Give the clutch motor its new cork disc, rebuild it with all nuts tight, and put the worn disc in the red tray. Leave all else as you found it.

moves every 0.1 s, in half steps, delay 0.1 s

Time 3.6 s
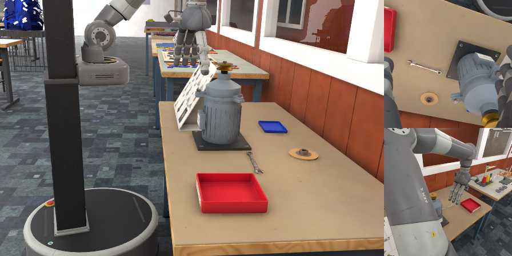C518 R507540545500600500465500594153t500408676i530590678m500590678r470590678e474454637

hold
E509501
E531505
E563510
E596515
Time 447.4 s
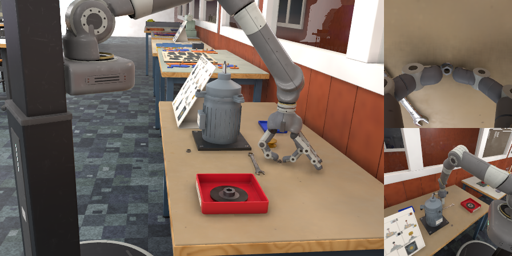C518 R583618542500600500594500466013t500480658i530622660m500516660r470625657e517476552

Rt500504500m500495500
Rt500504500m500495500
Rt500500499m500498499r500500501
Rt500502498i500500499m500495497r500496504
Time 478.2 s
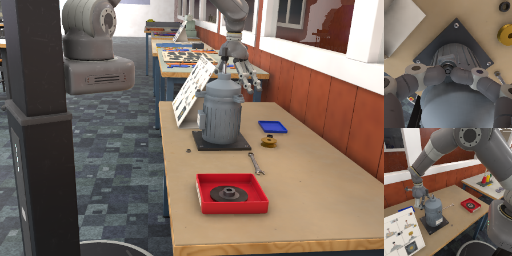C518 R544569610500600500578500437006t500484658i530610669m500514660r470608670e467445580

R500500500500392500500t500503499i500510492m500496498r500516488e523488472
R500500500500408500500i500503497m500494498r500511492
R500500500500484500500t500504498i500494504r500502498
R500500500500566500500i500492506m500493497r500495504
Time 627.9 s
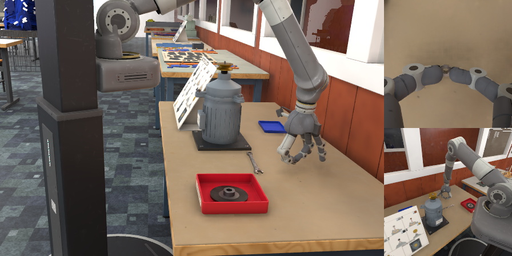C518 R591613528496600509582498558008t500481658i530607670m500512660r470606670e536466542

R501498494522512506500
R498498496526514506500
R499498494528516507500
R499500492528516507500
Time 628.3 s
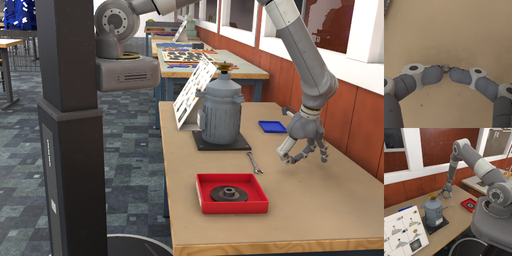C518 R591612527493596526587494549008t500481658i530607670m500512660r470606670e538468530

R499502494529516507500
R499502494532516505500
R499502492532516503500
R497504492532516503500
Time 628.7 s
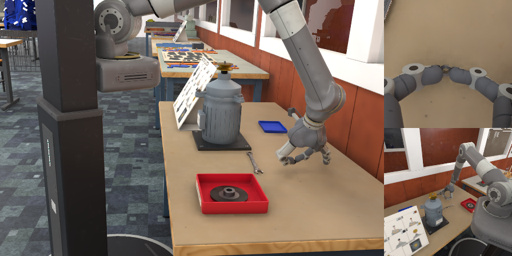C518 R591612526493587550593488534008t500481658i530607670m500512660r470606670e540473516

R497504494532516501500
R498504496532516499500
R497506494530514499500
R499506494528514499500
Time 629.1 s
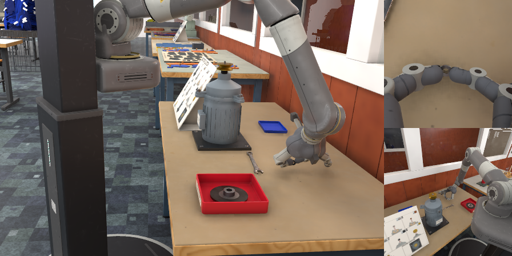C518 R590613525500572569597482519008t500481658i530607670m500512660r470606670e539480500

R498506496528512501500e494544453
R496506496526510500500
R496508496522510500500
R498508498520510500500
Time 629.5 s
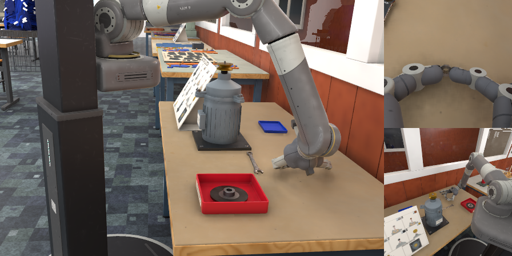C518 R590614525506557582598480507008t500481658i530607670m500512660r470606670e538489489

R498508498518510500500
R498508498516508500500
R498506498514506499500
R498506498510504501500
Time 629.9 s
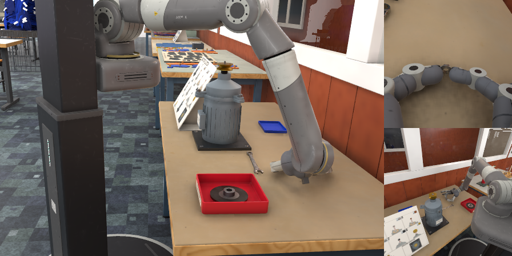C518 R590615524511547588598479498008t500481658i530607670m500512660r470606670e536497482

R498508500506504501500
R500506500504502500500
hold
hold
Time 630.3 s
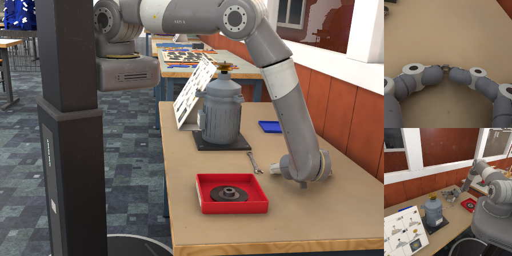C518 R590617524513542590598480495008t500481658i530607670m500512660r470606670e535502480

R500500500500500500500
hold
Rt500503498i500499500m500497499
Rt500501499m500499499
Rt500499500i500501500m500501500
Rt500497500i500501500m500502500
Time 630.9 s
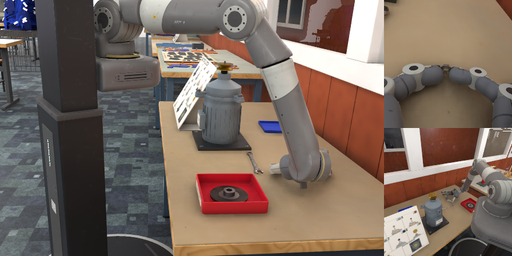C518 R590616524513542590598480495008t500481658i530606671m500512660r470606670e535502480

Rt500496500m500504500
Rt500495500m500505500
Rt500489500i500508494m500511500r500507496
Rt500489500i500513491m500510500r500513491
